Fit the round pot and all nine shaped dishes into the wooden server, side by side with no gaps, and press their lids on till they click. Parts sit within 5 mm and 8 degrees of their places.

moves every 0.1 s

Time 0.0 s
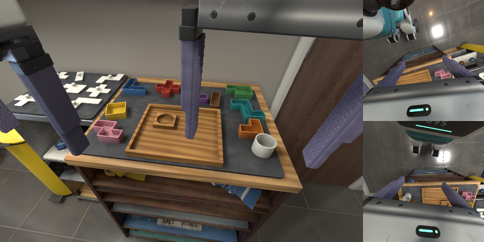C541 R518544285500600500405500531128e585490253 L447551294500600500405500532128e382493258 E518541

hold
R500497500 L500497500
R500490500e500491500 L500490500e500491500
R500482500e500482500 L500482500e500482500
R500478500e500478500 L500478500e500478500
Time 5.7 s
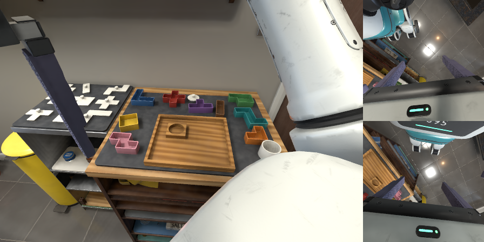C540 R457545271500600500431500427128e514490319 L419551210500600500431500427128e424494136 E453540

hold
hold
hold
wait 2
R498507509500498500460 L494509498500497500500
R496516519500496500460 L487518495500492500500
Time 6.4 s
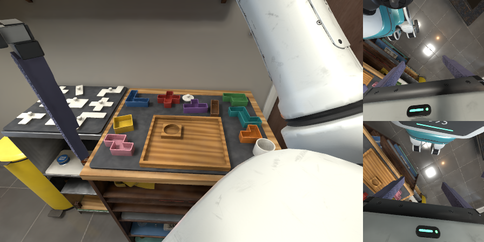C540 R455547273500600500434500425128e513493322 L417554208500600500435500424128e424496134 E452540

R494524529500494500460 L479528493500488500500
R493530536500492500460 L474535491500485500500
R493532540500492500460 L472537490500484500500
R492532541500492500460e507522520 L471536489500483501500e492518492
R492531541501491500460e507521517 L471534489500483501500
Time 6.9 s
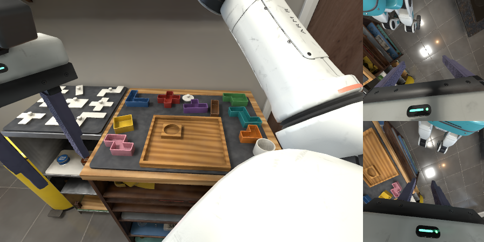C540 R452562292500600499445499417044e515503332 L404571203501600500458500409128e419505130 E452540

R493531541501491500472e507522516 L472533489500483501500
R492531541500492500500e506522514 L471532490499483501500
R491530542500492500500 L470531490499483501500
R492530542501491500500 L471530489500484501500
R492529542501491501500 L473527490500485501500
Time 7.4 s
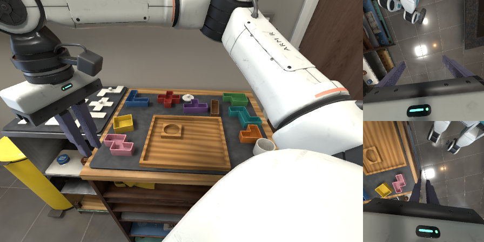C540 R448579315501600499460500408016e518516339 L388589197501600500489500401128e415513128 E452540

R491528542501491501500 L480521493500488501500
R492528543501491500500 L487514495500492501500
R492527544501491500500e499515504 L494507498
R491525544500491501500e498514503 L498502499
R491524545501491501500e494516502
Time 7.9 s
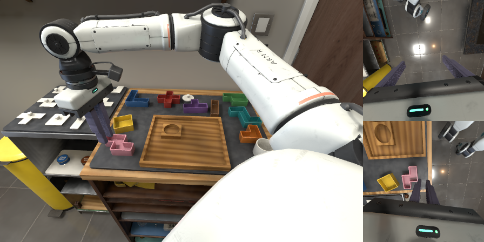C540 R443595339500600499477499403016e518526343 L382596195500600500502500400128e413515128 E452540

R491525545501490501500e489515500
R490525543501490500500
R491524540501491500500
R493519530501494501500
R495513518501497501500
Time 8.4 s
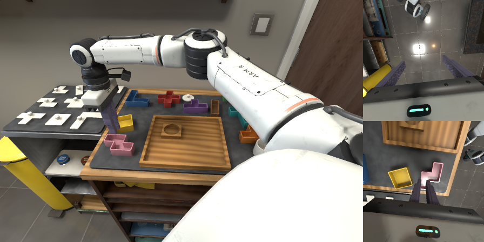C540 R439608361501600499493499400016e511535341 L382596195500600500501500400128e414515128 E452540

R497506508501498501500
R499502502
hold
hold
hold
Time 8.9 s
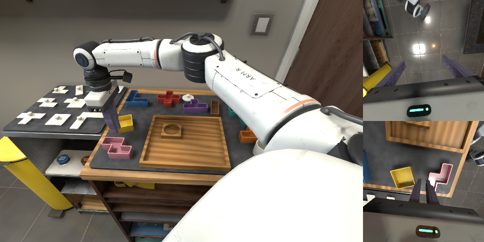C540 R438610363500600500495500400016e510536341 L382596195500600500501500400128e413515128 E452540

hold
hold
R498498494500501500500
R497496488
R496497481500502500500
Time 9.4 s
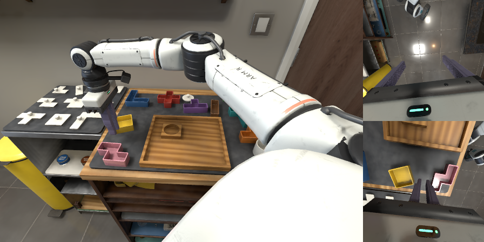C540 R438609361500600500494500400016e510536341 L382596195500600500501500400128e413515128 E452540

R496500477500503500500
R497502480
R498503487499501500500
R499502494
hold
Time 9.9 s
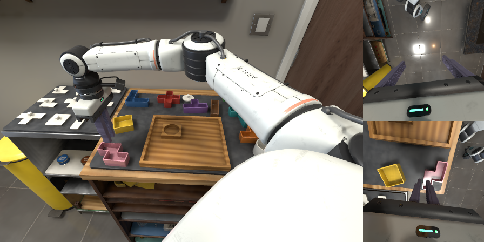C540 R436609352500600500490500400016e510535341 L382596195500600500501500400128e413515128 E452540

R500500500500500500500
R500500500
R500501500
R500508500
R500514500e500504500
R500515500e499504500
R500512500e499504500
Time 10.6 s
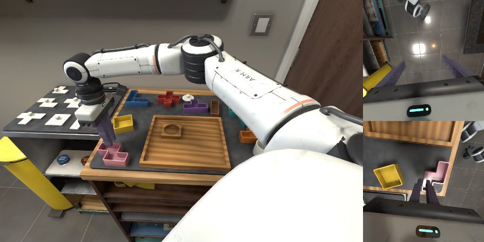C540 R436615352500600500490500400016e510537341 L382596195500600500501500400128e413515128 E452540

R500508500
R500505500
hold
R500501500
hold
hold
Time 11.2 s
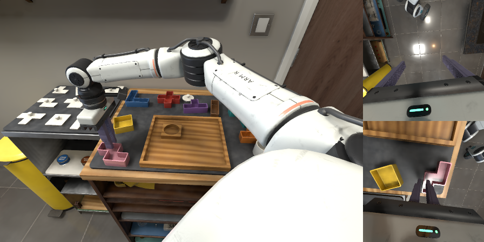C540 R436617352500600500490500400016e510538341 L382596195500600500501500400128e413515128 E452540

R500500500500500500484
hold
hold
hold
hold
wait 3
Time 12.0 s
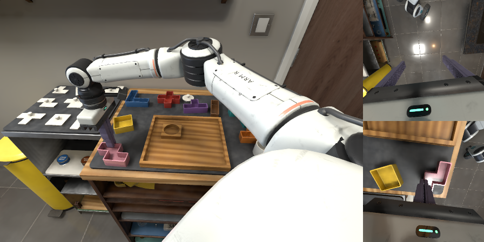C540 R436617352500600500490500400002e510538341 L382596195500600500501500400128e413515128 E452540

R503490500
R508481500
R523478499
R538482499
R546489499e546490512
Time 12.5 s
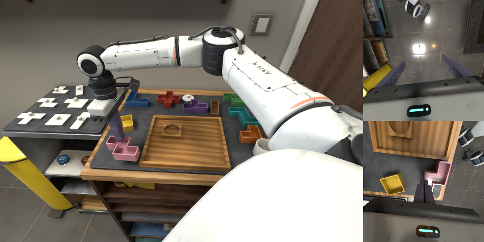C540 R448608352499600501491501400002e521534345 L382596195500600500501500400128e413515128 E452540

R548496499499499499500
R549499498
R549500498499499499500
R549500499
R549500499
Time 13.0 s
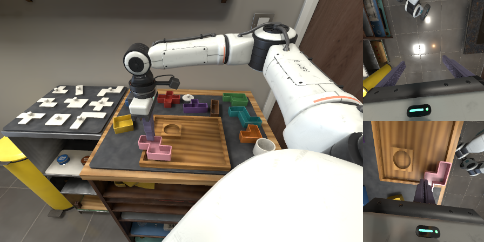C540 R475608351499600500492500400002e548533348 L382596195500600500501500400128e413515128 E452540

R549500499499499499500
R549500499
R549500499e546505487
R548500499500499499500
R547500498
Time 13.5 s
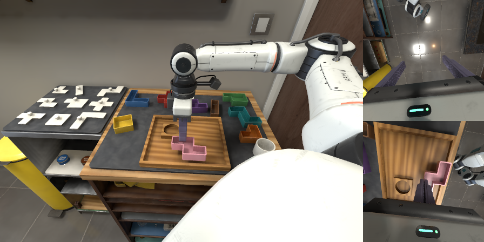C540 R502608351499600500494500400002e575537342 L382596195500600500501500400128e413515128 E452540

R545501498
R535501499
R522501500
R510500500
R503500500500499500500
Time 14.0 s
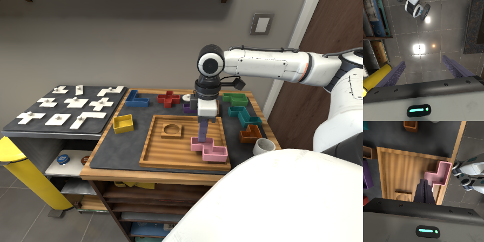C540 R516608350500600500494500400002e589542333 L382596195500600500501500400128e413515128 E452540

hold
hold
R500503500499500499500
R501506500
R500507500
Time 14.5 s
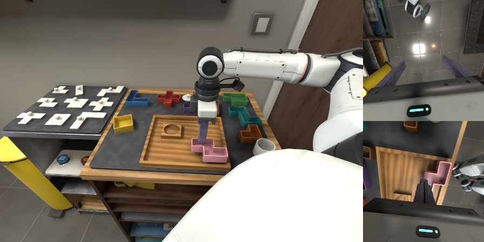C540 R516610350500600499495500400002e589542334 L382596195500600500501500400128e414515128 E452540

R500507500
R500508500
R500510499
R500508500
R500504500
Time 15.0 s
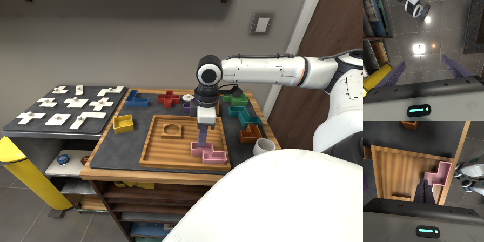C540 R516615350500600500495500400002e589543334 L382596195500600500501500400128e413515128 E452540

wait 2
R500500500
hold
R500500500500501500512
hold
R500500500500500500500
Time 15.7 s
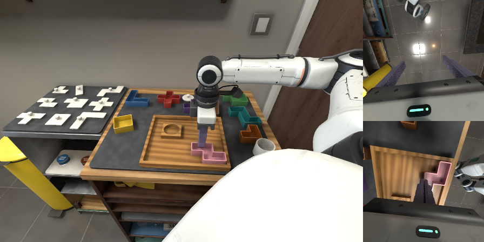C540 R516615350500600500494500400002e589543334 L382596195500600500501500400128e413515128 E452540

hold
hold
hold
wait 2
R500490500
R500480503500500500503
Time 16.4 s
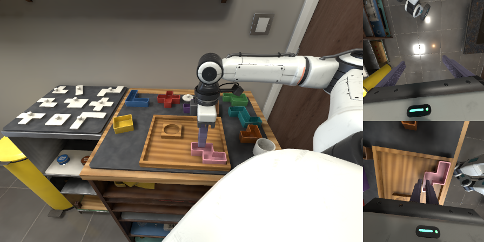C540 R516612350500600500494500400014e589543334 L382596195500600500501500400128e413515128 E452540

R500478519500499500500
R499482536500498500500
R498489545500498500500
R499495548500498500500
R499498549501498500500
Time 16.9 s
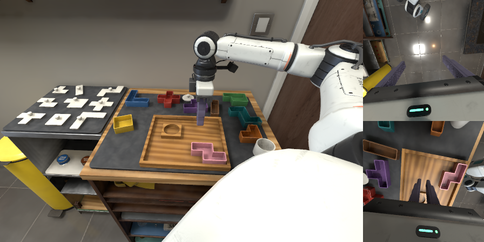C540 R516605372500600499497499400017e583540337 L382596195500600500501500400128e413515128 E452540

R499500549501497500500e479492511
R499501549501497500500e477490511
R498502549501498500500
R498505548502498500500
R499508545502498499500
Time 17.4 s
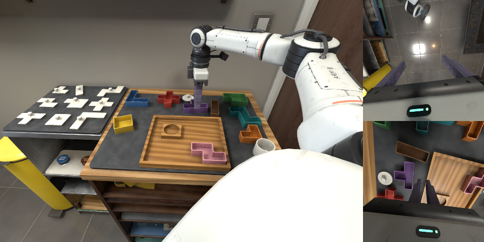C540 R515606398500600499502499400017e569537344 L382596195500600500501500400128e413515128 E452540

R500509534
R499509521501499500500
R500506510
hold
hold
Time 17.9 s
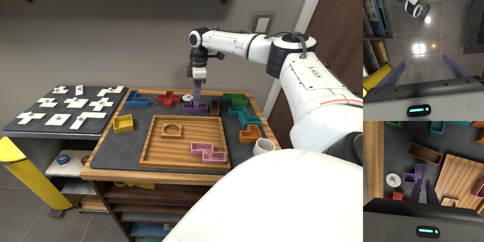C540 R515609406500600499503499400017e560538347 L382596195500600500501500400128e413515128 E452540

R500500500501500500500
hold
hold
R500508500
R500516500
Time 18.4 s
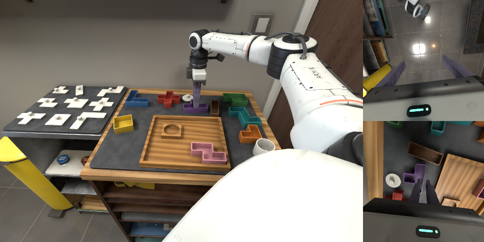C540 R515612406500600500504500400017e560538347 L382596195500600500501500400128e413515128 E452540

R500516500
R500512501
R500508500
R500505500
R500503500
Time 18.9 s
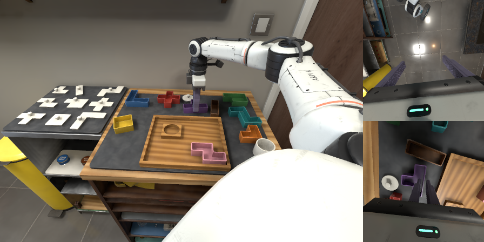C540 R515617406500600500503500400017e560540347 L382596195500600500501500400128e413515128 E452540

hold
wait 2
R500499500500500500483
hold
R500500500
hold
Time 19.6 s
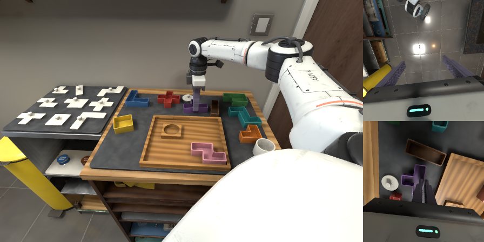C540 R515617406500600500504500400003e560540347 L382596195500600500501500400128e413515128 E452540

hold
hold
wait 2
R500490500
R501479498500499500500
R504472490500492500500
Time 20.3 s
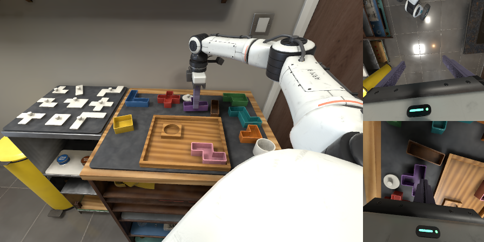C540 R515613406500600500504500400002e561539347 L382596195500600500501500400128e413515128 E452540

R508471480500483500500
R512480470500475500500e532493489
R514490463500470500500
R515496461499469500500
R515498461499468500500
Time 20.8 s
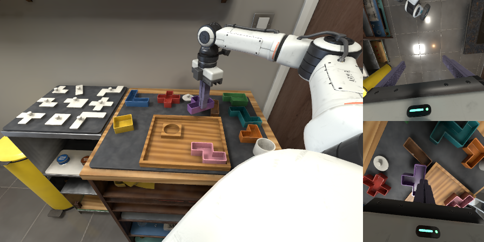C540 R521603389500600501549501413002e579538340 L382596195500600500501500400128e413515128 E452540

R515500461499468500500
R515500461499468499500
R515500460499468499500
R515501461499468500500
R515501462499468500500
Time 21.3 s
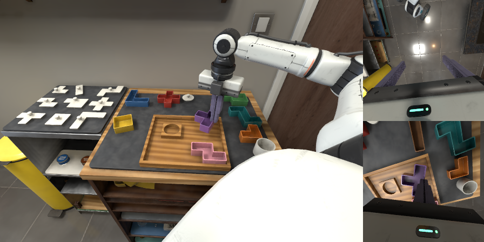C540 R530603368500600501591500458002e594544329 L382596195500600500501500400128e414515128 E452540

R514502464499470500500
R511503472499477499500
R507504482498485499500
R503502491499493500500
hold
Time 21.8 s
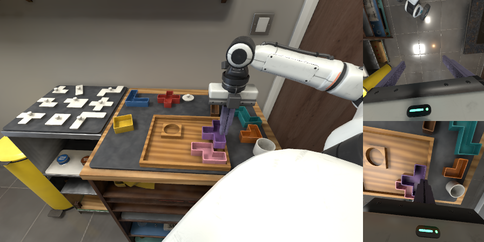C540 R535605355500600500600500494002e602548322 L382596195500600500501500400128e414515128 E452540

hold
R500500500499500500500
R500500500
hold
R500500500
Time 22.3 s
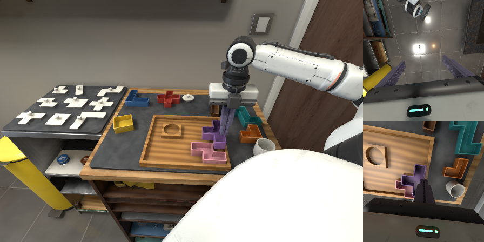C540 R535605355500600500600500494002e601548322 L382596195500600500501500400128e413515128 E452540

R501503500
R502506500
R501507499
R500507499
R500510500
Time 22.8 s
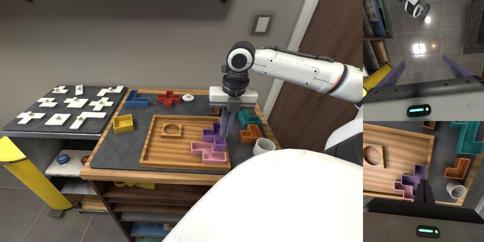C540 R535608354500600500600500494002e602548321 L382596195500600500501500400128e413515128 E452540

R500513500
R500513500
R500511500
R500508500
R500504500
